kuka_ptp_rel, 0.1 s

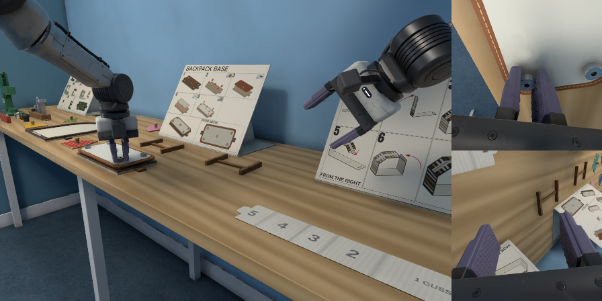R joints -27 40 -86 116 -72 -45 158, -46 -43 174, 48 59 -65, 41 50 76, 71. L joints -22 47 -24 97 34 -58 49, 212 402 42, 0 0 -100, 40 -92 0, 16. Torso joints 650. Base. Camera -569 145 275, 96 -2 -27, -3 -100 -1

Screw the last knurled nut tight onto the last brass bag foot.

L: PTP_REL {A1 0.20, A2 0.39, A3 -0.53, A4 -0.04, A5 0.34, A6 0.41, A7 -1.98}
L: GRIP(31.1)
